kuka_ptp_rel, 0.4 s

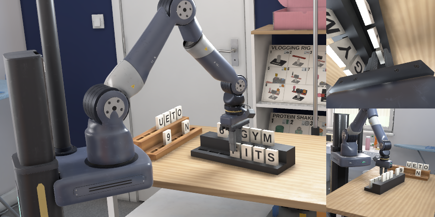R joints -9 50 87 1 43 70, 522 74 862, 0 1 -100, -89 -47 0, 21. Torso joints 544. Base. Camera -296 -1511 1472, 32 91 -25, 93 -35 -7

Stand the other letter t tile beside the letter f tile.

PTP_REL {A1 -0.05, A2 -1.34, A3 0.04, A4 -0.05, A5 1.32, A6 -0.15}
GRIP(26.5)
